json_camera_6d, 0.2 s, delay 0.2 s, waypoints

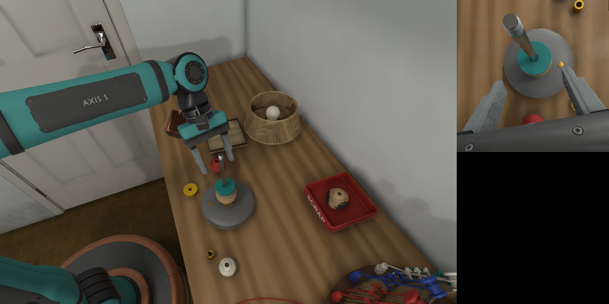R -29 26 613, 30 87 39, -86 42 -28, 68. Camera 1441, -7 -65 -76
{"arm": {"position": [-0.029, 0.026, 0.613], "rotation": [0.406, 0.256, -0.877, -0.863, 0.424, -0.275], "gripper": 0.068}}

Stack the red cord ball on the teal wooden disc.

{"arm": {"position": [-0.041, -0.004, 0.704], "rotation": [0.403, 0.264, -0.877, -0.866, 0.418, -0.272], "gripper": 0.068}}
